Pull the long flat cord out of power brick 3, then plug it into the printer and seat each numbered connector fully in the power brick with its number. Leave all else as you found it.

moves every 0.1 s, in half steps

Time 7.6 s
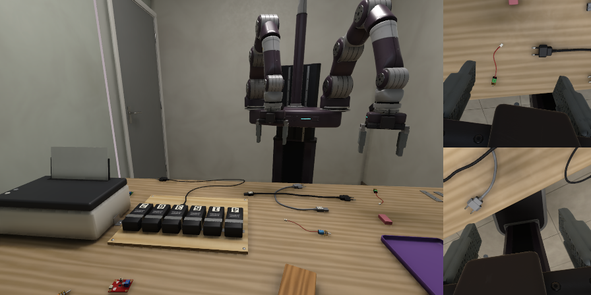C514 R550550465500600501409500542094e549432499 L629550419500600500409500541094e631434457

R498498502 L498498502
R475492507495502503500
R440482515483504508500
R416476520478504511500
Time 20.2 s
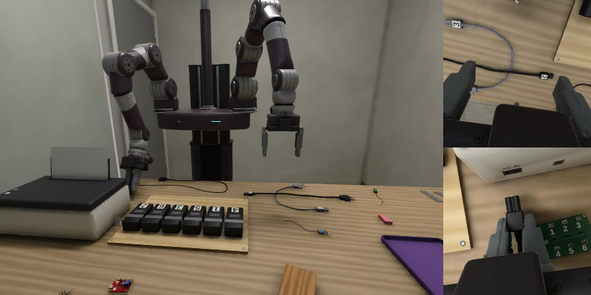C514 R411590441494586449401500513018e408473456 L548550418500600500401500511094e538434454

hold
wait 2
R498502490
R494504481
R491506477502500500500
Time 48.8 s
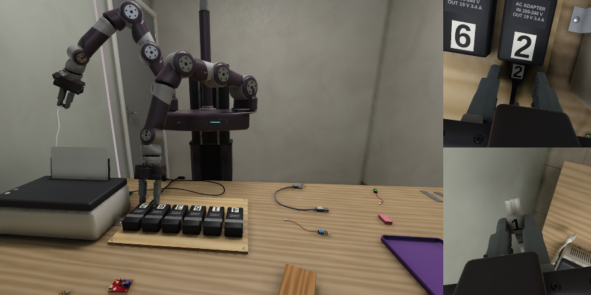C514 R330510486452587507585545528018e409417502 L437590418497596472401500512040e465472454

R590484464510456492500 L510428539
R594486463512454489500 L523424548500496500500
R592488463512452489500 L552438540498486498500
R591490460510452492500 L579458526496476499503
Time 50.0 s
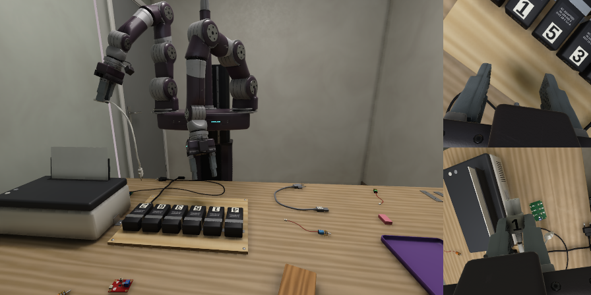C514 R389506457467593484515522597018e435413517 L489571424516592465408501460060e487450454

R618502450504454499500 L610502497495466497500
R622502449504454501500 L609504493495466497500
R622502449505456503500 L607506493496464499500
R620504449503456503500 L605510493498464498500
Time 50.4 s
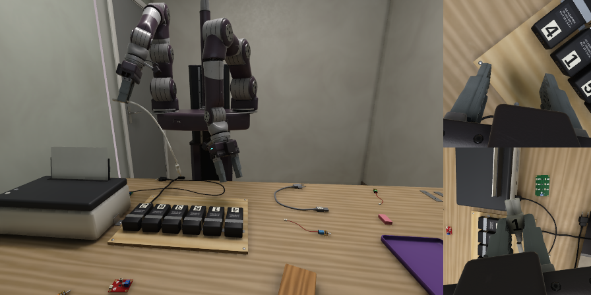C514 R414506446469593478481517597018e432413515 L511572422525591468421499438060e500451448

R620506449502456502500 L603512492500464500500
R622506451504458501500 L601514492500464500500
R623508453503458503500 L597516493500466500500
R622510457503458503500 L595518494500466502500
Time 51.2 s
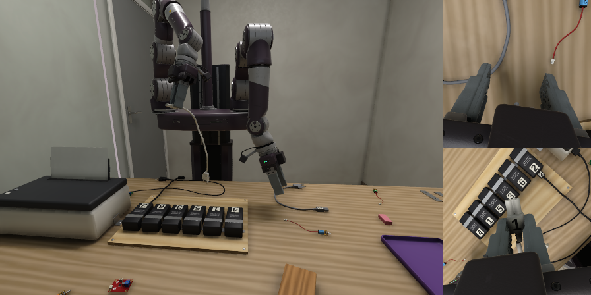C514 R465511424479592467428509569018e446418490 L553580417534593485463499407060e532458436

R617536472504462499500 L592520492501466504500
R612552478506460501500 L592518492503464503500
R594576488508462500500 L590518493502464502500
R572596501512466497500 L580518493500470502500
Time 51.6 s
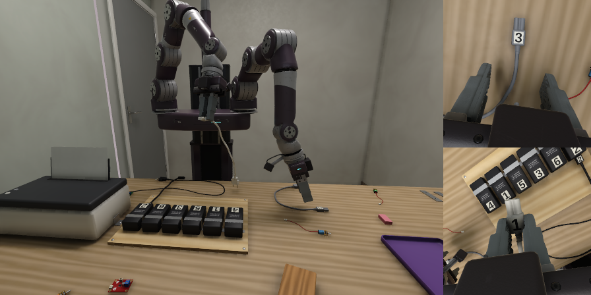C514 R489523419487594467411504546018e461426479 L573585415534594496489500401060e548464433

R548610512514470497500 L546508496500482500500
R531618522514474499500 L514500499
R520622526514478499500
R516622527512478497500
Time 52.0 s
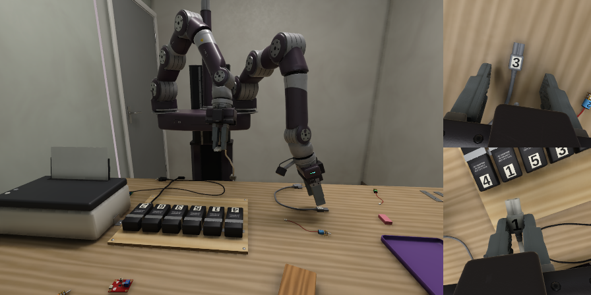C514 R497545421492596474405500530018e472439469 L579587414534594499496500400060e552466432

R512622526508480498500
R507622525504482499500
R503622522502484498500
R499618515500488498500
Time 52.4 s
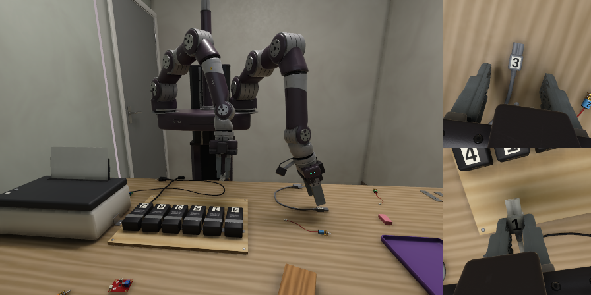C514 R500572426495598479401499517018e480457462 L579587414534594499496500400060e552466432

R495604497500494498500
R493582479
R496546470500498498500
R496514472
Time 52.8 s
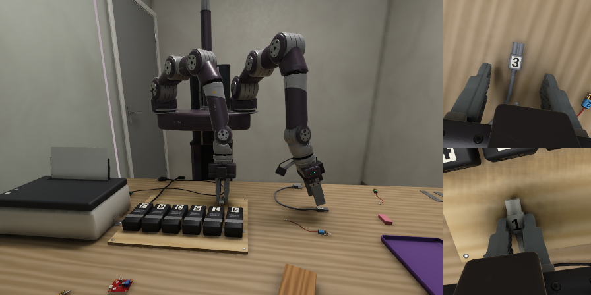C514 R499593423497598480401499512018e482473456 L579587414534594499496500400060e552466432

R497500486
R499498496
R498498500
hold
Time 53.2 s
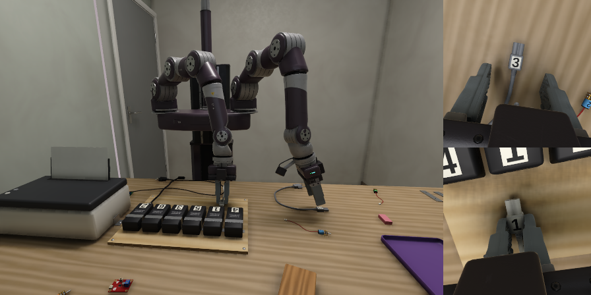C514 R499593421497598479401500512018e482474455 L579587414534594499496500400060e552466432

hold
hold
R497500503 L497496503
R495500503 L495496503
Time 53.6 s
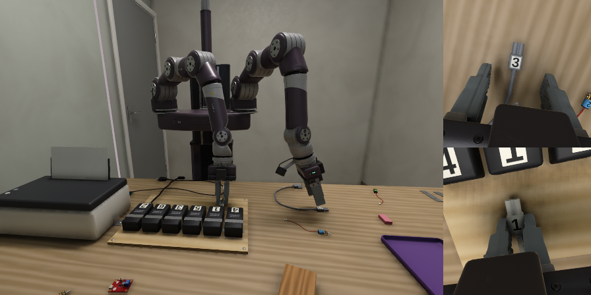C514 R499593421497598479401500512018e482474455 L579587414534594499496500400060e552466432

hold
hold
hold
R494498491 L507518503498500500480
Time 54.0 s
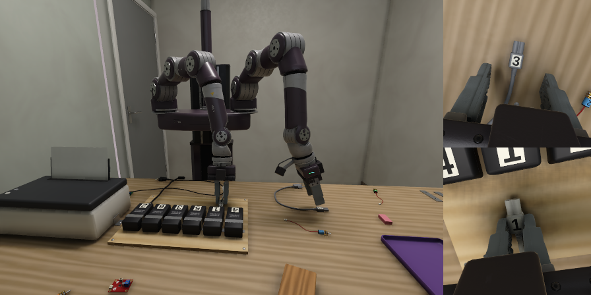C514 R498593421497598479401500512018e481474455 L579587414534594499496500400060e552466432

R488498482 L513538505
R485500479 L511540504
R487500478500500500500 L507530503500502500500
R491498488 L503522503
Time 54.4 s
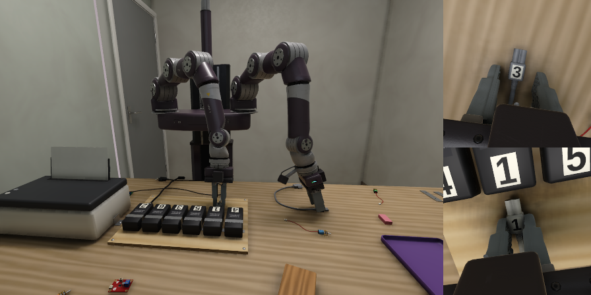C514 R496594416497598480401500512018e479474452 L581595414534594499496500400040e554473431

L498516502
L497508503
R498498502
hold
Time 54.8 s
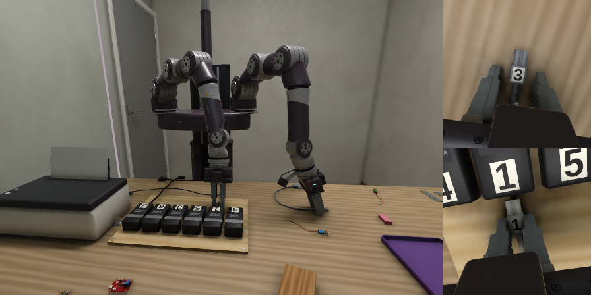C514 R495593415497598479401500512018e479474451 L581597414534594498496500400040e555475431

L498502502500500500460
hold
hold
hold
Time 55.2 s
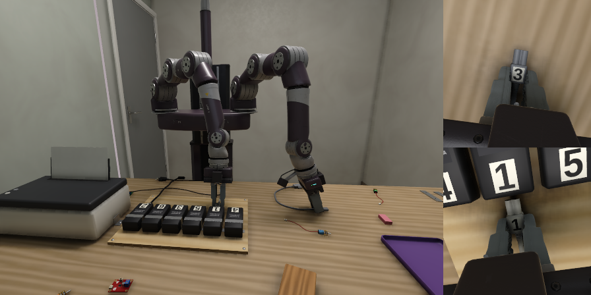C514 R495593415497598479401500512018e479475451 L581597415534594499496500400018e555475431

hold
hold
R499498494
R497498488
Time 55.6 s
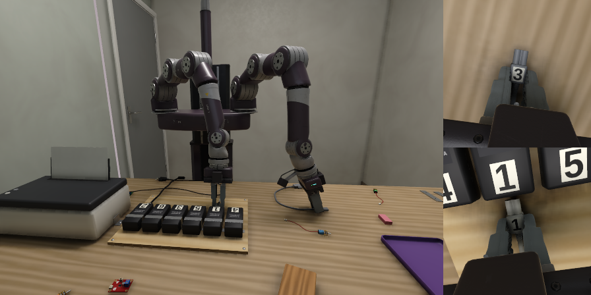C514 R495593415497598480401500512018e479475451 L581597415534594499496500400018e555475431

R497498486
R497498486
hold
R497500495500500500500
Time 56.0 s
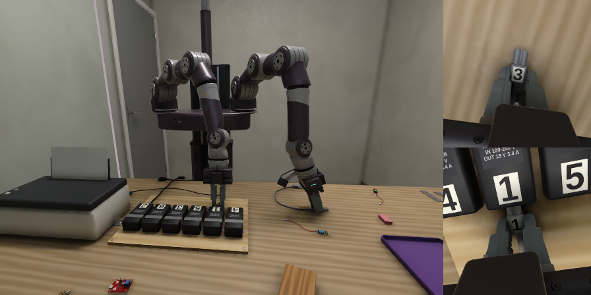C514 R495593413497598480401500512018e478475450 L581597415534594498496500400018e555475431

hold
hold
hold
R498500490
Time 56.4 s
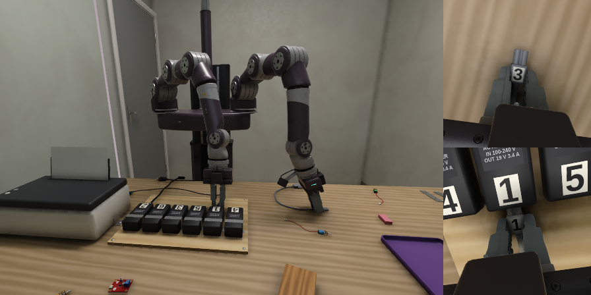C514 R495593412498598480401500512018e478475450 L581597415534594499496500400018e555476431

R496500482
R495500479
R496498474
R496498474498500500500
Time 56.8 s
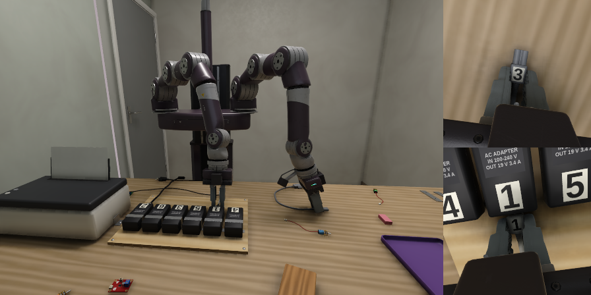C514 R495593411497598481401500511018e477476449 L581597415534594498496499400018e555476431

R497498478500500500500
R496500482496502499500
R498500482490504500500
R496500482494502501500
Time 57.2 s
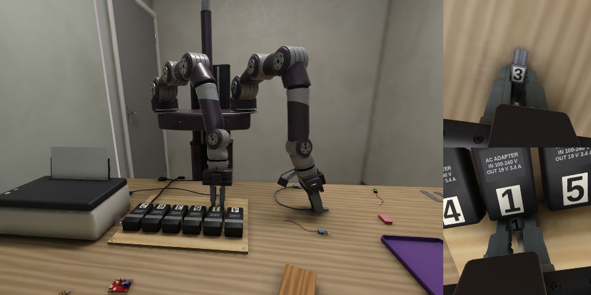C514 R495593410497598480401500512018e477476449 L581597415534594498496499400018e555476431

R496498482
R496498482498500498500
R497498484
R499498494496500501500
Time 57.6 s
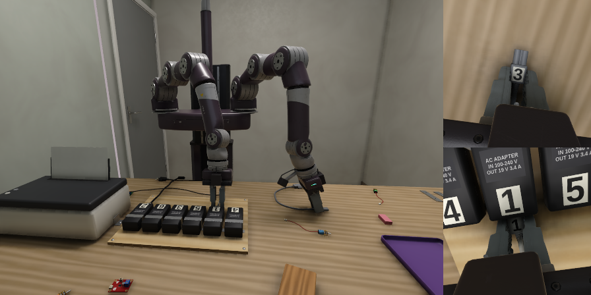C514 R495593410498598481401500512018e477476448 L581597415534594498496500400018e555476431

R498498502
R499498504
hold
hold
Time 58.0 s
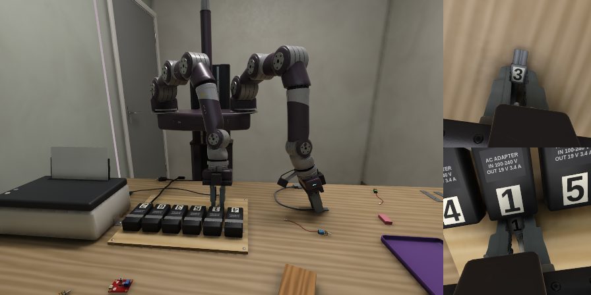C514 R495593410498598480401500512018e477476449 L581597414534594499496500400018e554475431

R499498504500500500518
hold
hold
hold
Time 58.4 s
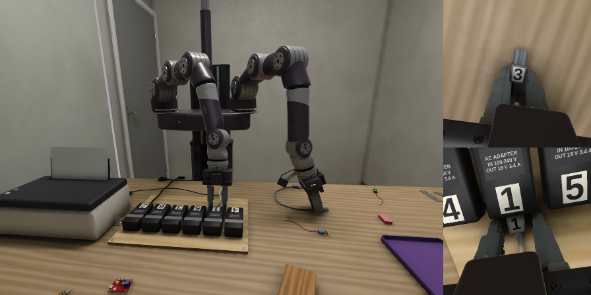C514 R495593410498598480401500512036e477476449 L581597414534594499496500400018e555475431

R498494502500500500504 L498494500
R500470510 L495454497498508498500
R501442522500500500510 L489408494495516497500
R496424540 L480392494493530495500
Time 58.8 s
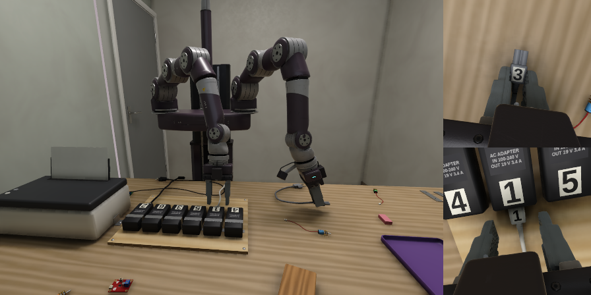C514 R496587412497598480401500512050e477469451 L580587413535594494489498401018e553466434

R489420554502500500500 L473400489492542493500
R463428555506500501500 L468412486490546494500
R433444551513498501507 L466418483490548494500
R411460544517498502500 L460424484492548492500
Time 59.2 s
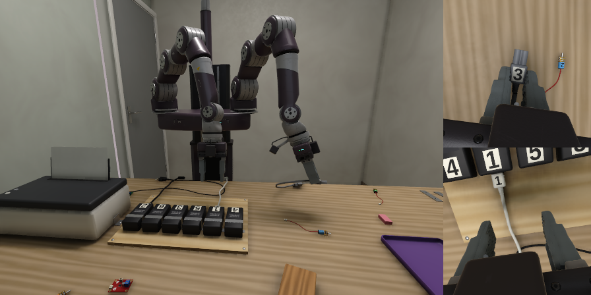C514 R488572423498599484401500511057e472452457 L574568410534591476457492410018e547449444

R400470540519496502503 L452430486492548492500
R396474539521496502500 L442438488492548492500
R398474539519498502500 L437444491494550491500
R398474539516498500500 L428452491496550491500
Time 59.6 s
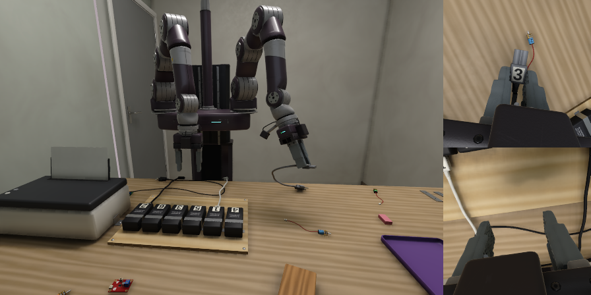C514 R470566431498600496400499509060e458443456 L564556407529587461430491429018e539439454

R397474537516496500500 L421460493496548493500
R395476535515496501500 L409468495496550493500
R395476535510496500500 L400474499498550492500
R397478535506496499500 L391482505498550492500
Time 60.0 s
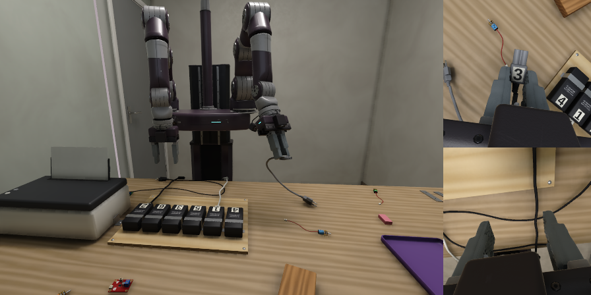C514 R445560440500600507400500505060e442437458 L543548406517584449407496463018e530434461

R397478535505496497500 L384488511499548494500
R395478533 L379500518499546496500
R395480533502498498500 L376510525502542498500
R397480533502496498500 L377518529502536500500
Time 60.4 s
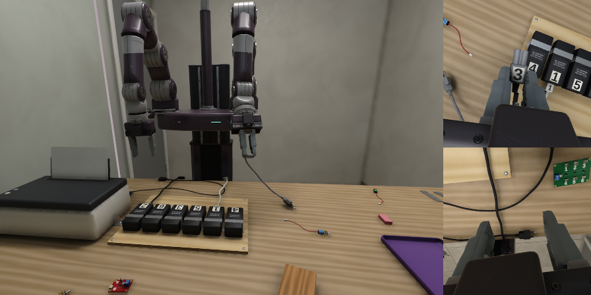C514 R423555447504600508400503503060e425432463 L518548410503584445400501496018e520434463

R399480532503496497500 L381524534502532502500
R399480532503496497500 L385532537505528503500
R397478535502496498500 L390538540509524502500
R397478535502496498500 L397548543513516501500
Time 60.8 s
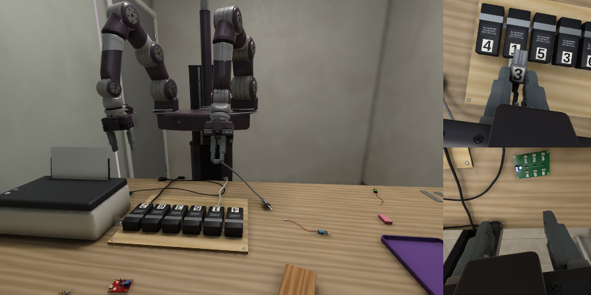C514 R402551454508599509400508500060e410429471 L494555418493586449401501516018e506438462

R404480531503496497500 L402560548515508501500
R441488521 L410568548516500500500
L420576548518496500500
L435586539516494500500
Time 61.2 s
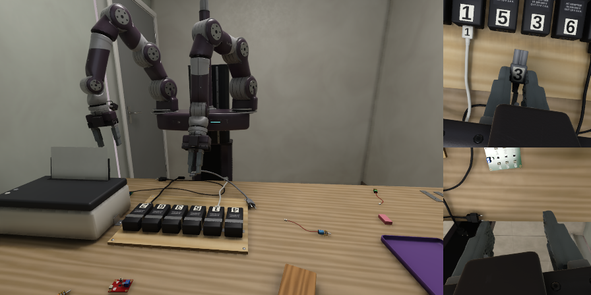C514 R388549459510599510401510498060e403429476 L474570428494591459401501517018e487449461

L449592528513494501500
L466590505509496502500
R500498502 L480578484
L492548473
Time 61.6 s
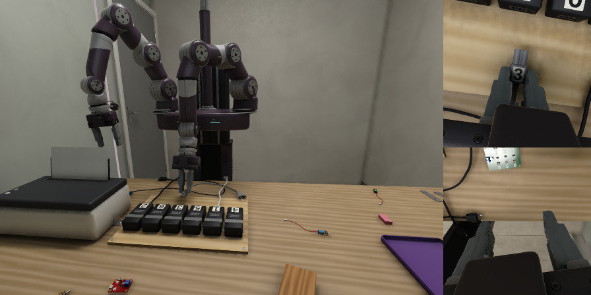C514 R389549459509599511400509498060e403429476 L466589429495594465401500514018e477467456

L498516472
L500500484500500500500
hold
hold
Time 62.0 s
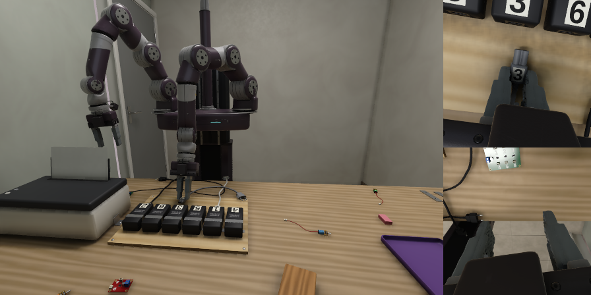C514 R389549459509599511400509498060e403429476 L465591425495594466401500514018e477469454

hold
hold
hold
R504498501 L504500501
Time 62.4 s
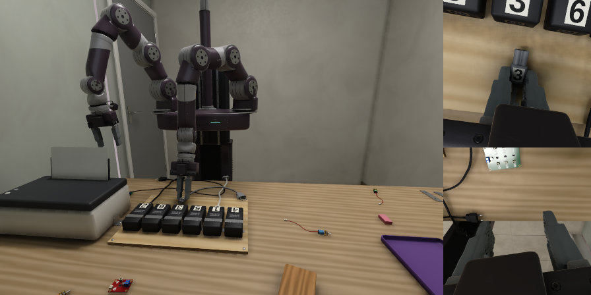C514 R389549458509599511400509498060e403429476 L465591425495594466401500514018e477469454

R506498501
L504500501
hold
L502498502
hold
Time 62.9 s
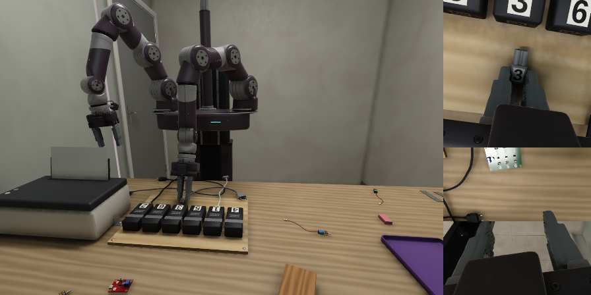C514 R389549458509599511400509498060e403429475 L466592425495594466401500514018e477469454

L503498497504500499500
L507500486512500497500
L509500477518498498500
L509500476522498497500
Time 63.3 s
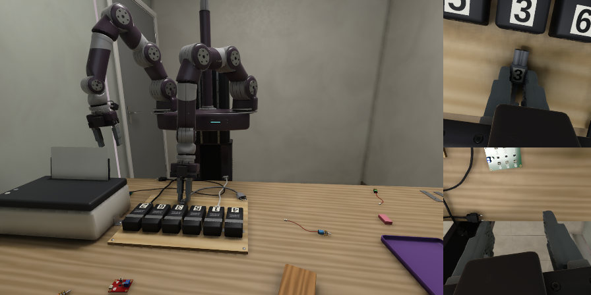C514 R389549458509599511400509498060e403429475 L467592422497596473401500513018e479469449

L508500480518500498500
L504500491510500500500
hold
hold
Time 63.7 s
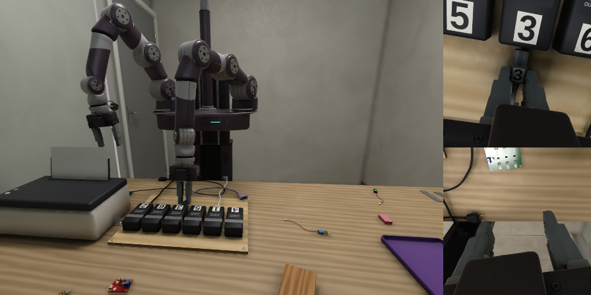C514 R389549458509599511400509498060e403429476 L467592419498598483401500513018e479468443

hold
L503498495
L502498489
L499496488
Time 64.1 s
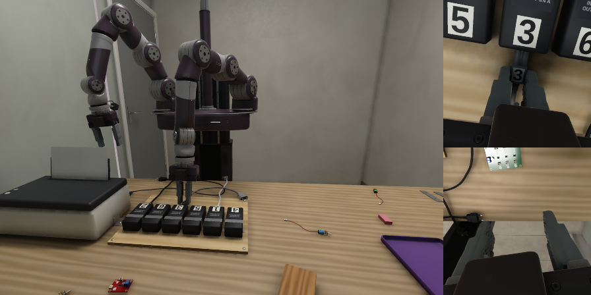C514 R389549458509599511400509498060e403429476 L467592418498598482401500513018e479468442

L499496488
hold
hold
hold
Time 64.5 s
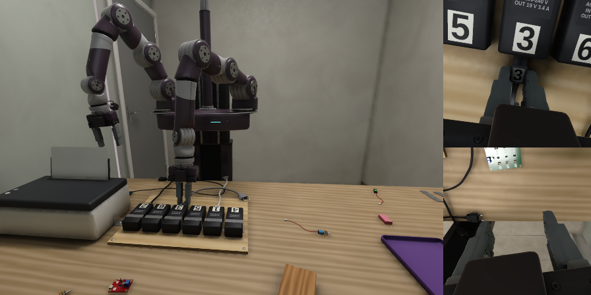C514 R389549458509599511400509498060e403429476 L467592417498598483401500513018e479468441

hold
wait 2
L499496488
L498496480
L498496474
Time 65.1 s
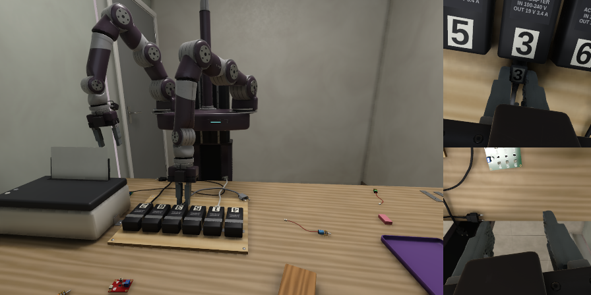C514 R389549459509599511400509498060e403429476 L467592415498599483401500513018e480468440

L498496472
L498496474
L499496476500498498500
R503498497 L499496476496500499500
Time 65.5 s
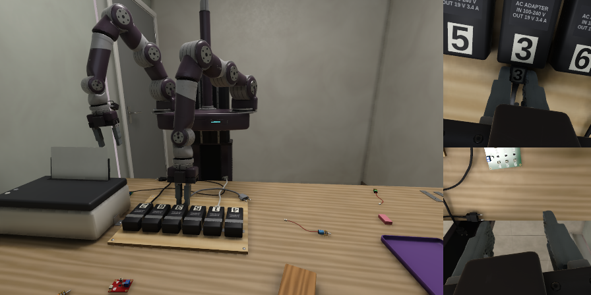C514 R389549459509599511400509498060e403429476 L467592415498599484401500513018e480469439

L500498480494502499500
hold
L499496484496498501500
hold
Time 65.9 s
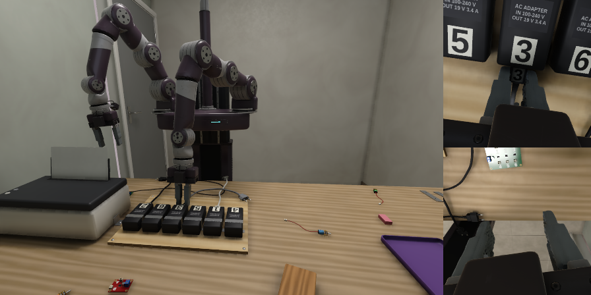C514 R389548459509599511400509498060e403429476 L467592414498599484401500514018e480469439

L499496486
L499496494
L501496504
L501496506498500500500
